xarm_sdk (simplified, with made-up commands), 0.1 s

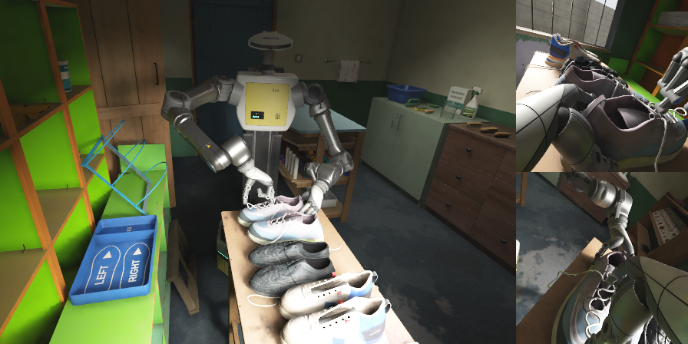R 652 -55 294, 7 -7 -100, -9 99 -7, 59, tips 10 0 134, 16 102 136, 7 47 80, -11 43 71. L 647 79 236, 6 -77 -64, -100 -7 -2, 66, tips 11 -7 134, 28 -89 135, 9 -90 135, -10 -93 131. Base. Camera 1611 -123 869, -90 6 -43, 4 100 5
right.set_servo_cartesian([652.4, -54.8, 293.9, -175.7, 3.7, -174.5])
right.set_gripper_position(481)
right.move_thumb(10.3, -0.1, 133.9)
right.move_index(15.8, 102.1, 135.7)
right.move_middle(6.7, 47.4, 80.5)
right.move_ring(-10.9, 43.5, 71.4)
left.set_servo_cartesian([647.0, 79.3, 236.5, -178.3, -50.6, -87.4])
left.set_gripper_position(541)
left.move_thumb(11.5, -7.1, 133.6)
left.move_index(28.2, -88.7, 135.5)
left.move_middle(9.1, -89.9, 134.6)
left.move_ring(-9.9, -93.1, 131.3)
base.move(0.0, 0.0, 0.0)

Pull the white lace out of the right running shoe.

right.set_servo_cartesian([654.0, -55.0, 281.0, -175.0, 3.6, -174.5])
right.set_gripper_position(476)
right.move_thumb(10.2, 0.0, 133.9)
right.move_index(16.0, 101.9, 135.8)
right.move_middle(6.7, 47.6, 80.1)
right.move_ring(-10.9, 42.9, 71.1)
left.set_servo_cartesian([645.9, 83.1, 217.3, -180.0, -49.9, -86.0])
left.set_gripper_position(419)
left.move_thumb(16.6, -57.5, 121.6)
left.move_index(23.2, -58.7, 129.2)
left.move_middle(6.0, -70.7, 131.5)
left.move_ring(-11.0, -86.4, 131.3)
base.move(0.0, -0.1, 0.0)
